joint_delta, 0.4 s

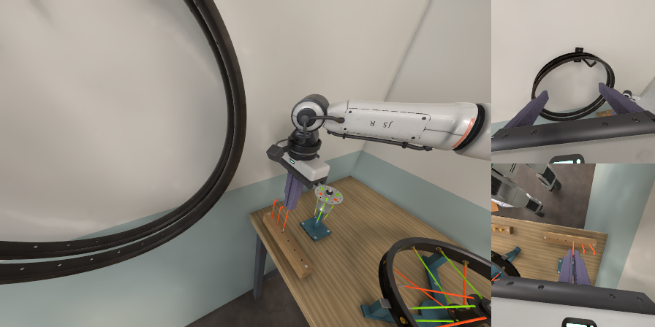R joints 106 27 -101 90 -75 87 -56, 484 -106 1034, 0 0 -100, 88 47 0, 4. L joints 52 143 52 85 -46 113 -126, 74 289 1564, 93 14 -34, 23 -94 26, 128. Torso joints 404. Base. Head 3 34. Camera 158 4 1391, 82 4 -57, 5 -100 0

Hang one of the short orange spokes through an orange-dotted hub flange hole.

R572531502529556537700496 L501499500501500500501500 B500500500
